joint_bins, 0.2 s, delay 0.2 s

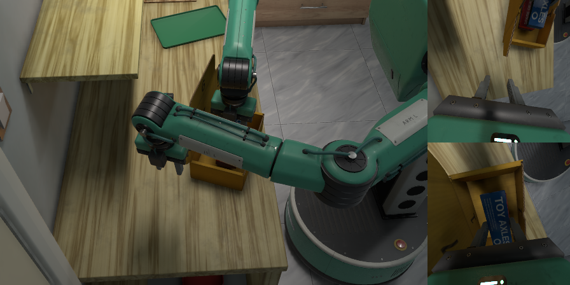R joints 89 2 -99 81 -90 81 11, 565 112 107, 0 0 -100, -93 38 0, 48. L joints 91 35 -88 64 97 -93 -84, 734 288 196, -7 -11 -99, -92 39 2, 40. Torso joints 602. Base. Camera 686 908 1048, -5 -63 -78, -100 8 0

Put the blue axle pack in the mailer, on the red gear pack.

126 128 127 128 127 126 128 107 128 128 128 128 128 128 128 92 128 128 128 128
